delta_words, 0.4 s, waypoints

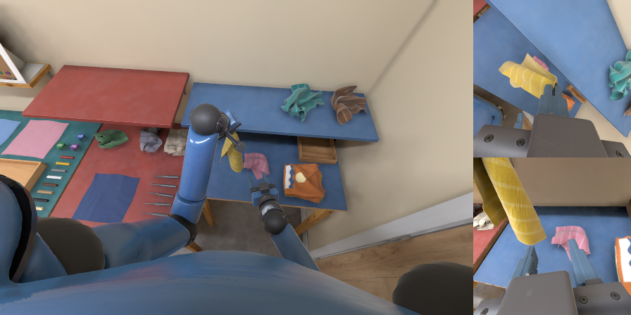R 84 744 349, -18 42 89, 98 -2 20, 49. L -17 543 442, 25 81 53, 81 -47 34, 2. Base. Camera 1754, 0 86 52, 100 0 0

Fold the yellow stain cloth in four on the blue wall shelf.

R left 23 down 13 away 17 tipaway 5 cw 5 close 7 L right 39 up 4 away 2 tipnear 2 ccw 10 tipright 6 close 2 B500500500
